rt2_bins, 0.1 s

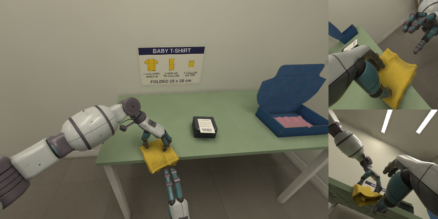R 547 -55 785, 98 17 -4, 4 0 100, 105, tips 21 -5 153, 30 121 155, 5 120 154. L 724 -7 808, 0 0 -100, 19 98 0, 70, tips 22 -13 154, 30 -103 155, 6 -103 154. Base. Head -5 35. Camera 232 -8 1382, 82 -7 -57, -9 -100 0

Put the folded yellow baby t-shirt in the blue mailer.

0 128 128 128 128 128 128 30 128 128 128 128 128 128 128 128 128 126 128 128 128 128 114 107 128 126 128 128 129 128 128 128 128 128 128 128 128 128
